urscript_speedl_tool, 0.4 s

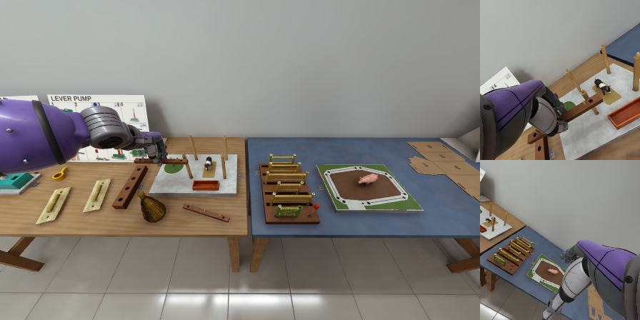R 401 79 119, 0 100 0, 0 0 100, 96, tips 15 -12 123, 21 106 124, 4 106 125, -13 107 122. L -272 385 393, 0 100 0, 1 0 -100, 11, tips 15 -32 124, 24 -57 125, 6 -58 125, -10 -40 59. Base. Head 0 45. Camera 550, 0 70 71, 100 0 0

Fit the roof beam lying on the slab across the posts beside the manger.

speedl(in_tool([0.000, 0.000, 0.000, 0.00, 0.00, 0.00]), a=5) # right
rq_move(0) # right
set_thumb([0.000, 0.000, 0.000]) # right
set_index([0.000, 0.000, 0.000]) # right
set_middle([0.000, 0.000, 0.000]) # right
set_ring([0.000, 0.000, 0.000]) # right
speedl(in_tool([0.191, -0.041, -0.079, 0.01, 0.01, 0.02]), a=5) # left
rq_move(255) # left
set_thumb([0.000, 0.000, 0.000]) # left
set_index([0.000, 0.000, 0.000]) # left
set_middle([0.000, 0.000, 0.000]) # left
set_ring([0.000, -0.002, -0.003]) # left
set_base([0.000, 0.000, 0.000])
set_head([0.00, 0.00])
